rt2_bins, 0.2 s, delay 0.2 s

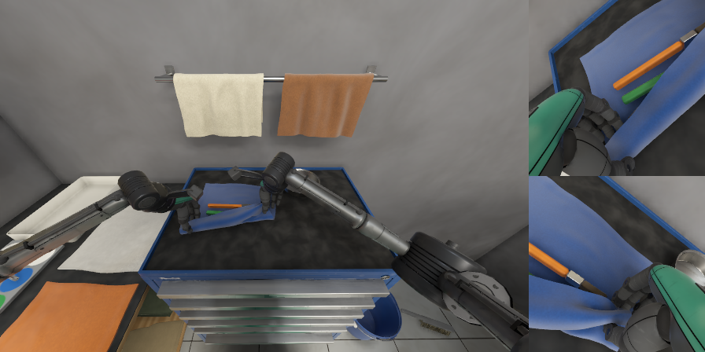R 495 -2 139, -17 7 -98, 99 1 -17, 11, tips 16 36 123, 21 61 124, 4 64 125, -12 61 121, -28 63 110. L 437 218 136, -13 -7 -99, -99 1 13, 31, tips 15 -22 124, 21 -69 125, 4 -68 125, -12 -70 122, -28 -72 109. Base. Head 0 36. Camera 101 0 578, 79 0 -61, 0 -100 0

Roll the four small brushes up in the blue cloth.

0 128 127 129 128 128 128 247 128 130 127 128 126 128 128 126 128 128 126 128 129 127 128 128 128 129 128 127 128 207 128 126 128 128 130 128 128 130 128 128 131 128 129 131 128 128 128 128 128 128
